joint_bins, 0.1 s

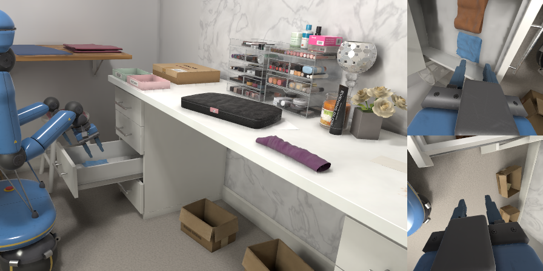R joints -26 -5 125 -10 -100 -67, 435 -85 491, 38 0 -93, 93 -1 38, 45. L joints 4 -18 127 2 -83 -95, 414 232 446, 44 0 -90, -90 1 -44, 42. Torso joints 272. Base. Camera 1 -1637 1126, 52 79 -32, 85 -53 6

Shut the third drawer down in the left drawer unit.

128 128 128 128 128 128 123 126 118 134 127 137 130 114 128 128 128 128
